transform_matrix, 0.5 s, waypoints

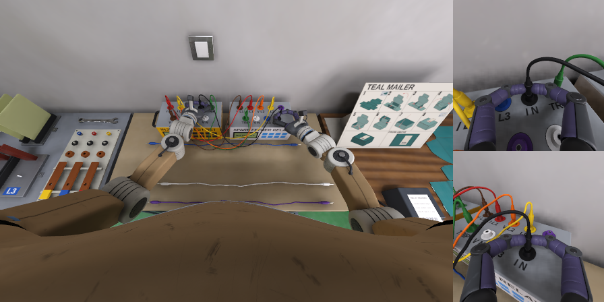R 539 -237 144, 88 41 -24, 42 -91 1, 5, tips 0 -12 129, 0 11 130. L 604 122 140, 93 -17 -34, -18 -98 0, 6, tips 0 12 130, 0 -11 131. Base. Head 0 63. Camera 76 -1 670, 45 0 -89, 0 -100 0
right matrix: 0.220 0.421 0.880 0.539 0.108 -0.907 0.407 -0.237 0.970 0.005 -0.245 0.144; gripper: 0.005; thumb: 0.000 -0.012 0.129; index: 0.000 0.011 0.130
left matrix: 0.331 -0.175 0.927 0.604 -0.058 -0.985 -0.165 0.122 0.942 0.001 -0.336 0.140; gripper: 0.006; thumb: 0.000 0.012 0.130; index: 0.000 -0.011 0.131
base: 0.000 0.000 0.000
head: 0.000 1.099

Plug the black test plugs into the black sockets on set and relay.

right matrix: 0.226 0.421 0.878 0.538 0.108 -0.907 0.407 -0.238 0.968 0.003 -0.250 0.145; gripper: 0.000; thumb: 0.000 -0.003 0.124; index: 0.000 -0.006 0.121
left matrix: 0.335 -0.175 0.926 0.603 -0.059 -0.985 -0.165 0.122 0.940 0.001 -0.341 0.141; gripper: 0.000; thumb: 0.000 -0.009 0.114; index: 0.000 0.020 0.105
head: -0.003 1.097
